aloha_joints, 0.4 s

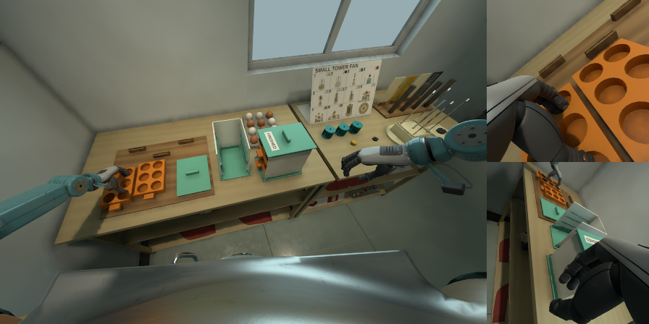R joints 2 104 -26 119 129 -31 -63, 341 -353 253, 3 2 -100, 51 86 3, 25, tips 15 27 125, 21 67 125, 5 67 125. L joints 34 61 -63 64 74 -17 15, 474 497 34, 2 -12 -99, -98 -17 0, 60, tips 15 -7 125, 21 -82 125, 4 -82 125. Torso joints 409. Base. Head -3 55. Camera 110 -4 675, 57 -3 -82, -5 -100 0
[0.601, 1.063, -1.102, 1.119, 1.293, -0.305, 0.270, 0.63, 0.015, -0.007, 0.125, 0.021, -0.082, 0.125, 0.004, -0.082, 0.125, 0.031, 1.808, -0.456, 2.083, 2.248, -0.547, -1.093, 0.26, 0.015, 0.027, 0.125, 0.021, 0.067, 0.125, 0.005, 0.067, 0.125, 0.409, 0.000, 0.000, 0.000, -0.054, 0.958]

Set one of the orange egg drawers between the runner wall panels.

[0.604, 1.113, -1.086, 1.197, 1.237, -0.341, 0.345, 0.47, 0.017, -0.046, 0.117, 0.021, -0.056, 0.120, 0.004, -0.067, 0.122, 0.031, 1.808, -0.456, 2.082, 2.248, -0.547, -1.094, 0.27, 0.015, 0.026, 0.124, 0.021, 0.067, 0.125, 0.005, 0.067, 0.125, 0.409, 0.000, 0.000, 0.000, -0.054, 0.958]
